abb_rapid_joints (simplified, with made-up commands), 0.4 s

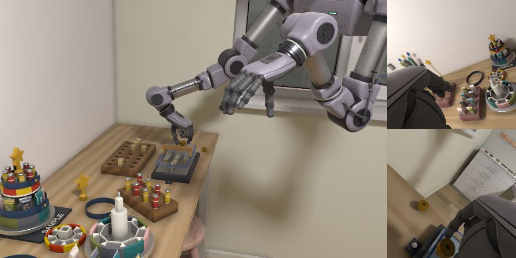R joints 26 11 43 17 -109 -168, 370 -370 72, -5 0 -100, -94 34 4, 17, tips 15 24 124, 22 68 126, 5 44 74, -11 40 66, -27 37 60. L joints 3 -5 138 -3 -94 -3, 439 260 394, 17 0 -99, -99 0 -17, 96, tips 15 12 123, 26 -105 124, 5 -106 125, -16 -106 122, -40 -102 103. Torso joints 749. Base. Camera 835 960 620, -34 -88 -33, -94 34 5
T_ROB_R: MoveAbsJ [26.4,10.5,43.1,17.4,-109.0,-167.8], v10, fine, tool0;
T_ROB_R: g_MoveTo 17.0;
T_ROB_R: Set_thumb [14.5,24.1,124.0];
T_ROB_R: Set_index [22.4,68.5,125.6];
T_ROB_R: Set_middle [5.0,43.6,74.0];
T_ROB_R: Set_ring [-11.3,40.0,65.9];
T_ROB_R: Set_little [-27.0,37.4,59.5];
T_ROB_L: MoveAbsJ [3.0,-4.5,138.0,-3.3,-94.1,-3.3], v10, fine, tool0;
T_ROB_L: g_MoveTo 96.0;
T_ROB_L: Set_thumb [15.0,12.0,123.1];
T_ROB_L: Set_index [25.9,-105.4,124.4];
T_ROB_L: Set_middle [5.0,-106.2,125.3];
T_ROB_L: Set_ring [-16.1,-106.3,121.7];
T_ROB_L: Set_little [-39.7,-102.0,103.2];
Set_torso [749.4];
Set_base [0.0,0.0,0.0];

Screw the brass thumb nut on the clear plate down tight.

T_ROB_R: MoveAbsJ [25.0,15.1,45.9,33.2,-107.2,-149.6], v200, fine, tool0;
T_ROB_R: g_MoveTo 8.7;
T_ROB_R: Set_thumb [15.3,28.6,124.0];
T_ROB_R: Set_index [21.7,61.8,125.6];
T_ROB_R: Set_middle [5.0,43.4,73.6];
T_ROB_R: Set_ring [-11.4,39.9,65.8];
T_ROB_R: Set_little [-27.0,37.4,59.6];
T_ROB_L: MoveAbsJ [3.0,-4.6,138.0,-3.4,-94.1,-3.3], v10, fine, tool0;
Set_base [0.1,0.0,0.0];
